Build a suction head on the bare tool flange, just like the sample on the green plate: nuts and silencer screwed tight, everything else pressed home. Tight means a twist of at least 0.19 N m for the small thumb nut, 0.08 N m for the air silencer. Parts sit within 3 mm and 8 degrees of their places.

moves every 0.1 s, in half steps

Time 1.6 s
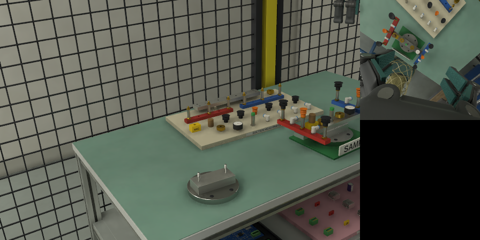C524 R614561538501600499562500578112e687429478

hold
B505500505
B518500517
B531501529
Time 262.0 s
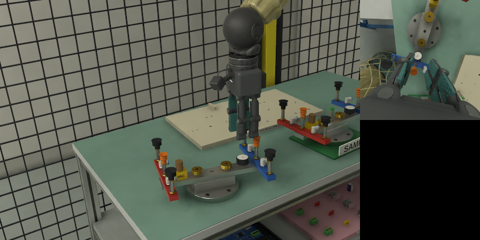C524 R533605475500600499473501596036e620490536

R517476592499494498500e551498555
R518490602500492500500e552508561
R520500606500492500500e551512560
R519510604500492500500e548518557
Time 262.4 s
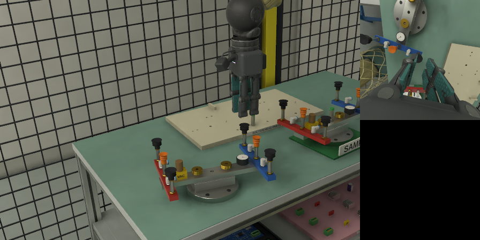C524 R537602497500600499467501595024e632490549

R518514602502490499500e546520553
R518518602502490499500e544520547
R518522602502492499500e544526547
R518528602500492500500
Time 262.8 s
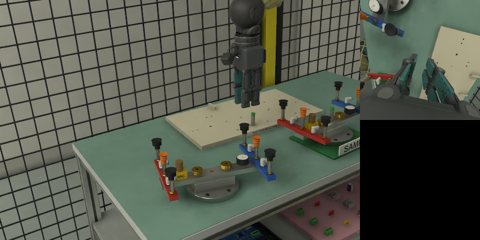C524 R541605517500600499462501592024e642496561

R519534598500492500500
R518540590502492499500e530530533
R515542576502494499500e522534530
R509538550
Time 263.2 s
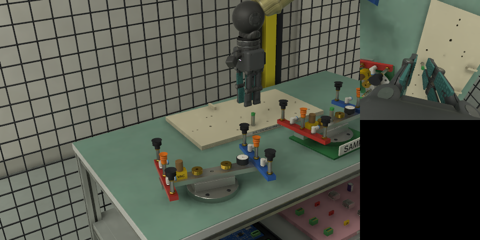C524 R545613537501600499456501590024e649503569

R504530526
R501516508
hold
R499498498501498502500
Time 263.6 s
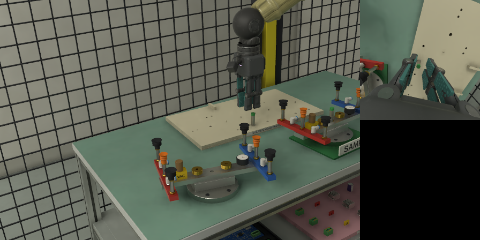C524 R546619543501600499456501590024e649505570

hold
R502500499500500500500
hold
hold
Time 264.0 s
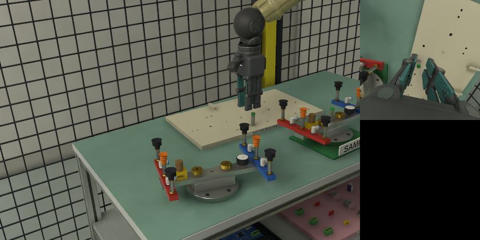C524 R546619543500600499455501589024e649505570

R499510498
R499524498
R499544498502500499500
R498552501e484530502
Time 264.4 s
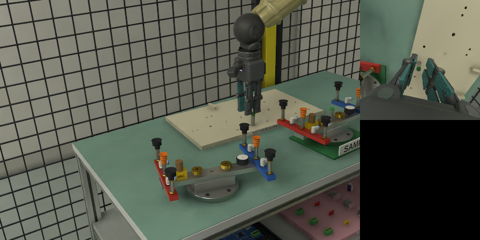C524 R546624543501600500455501589024e647507569

R500544500
R502530499
R502514499
hold
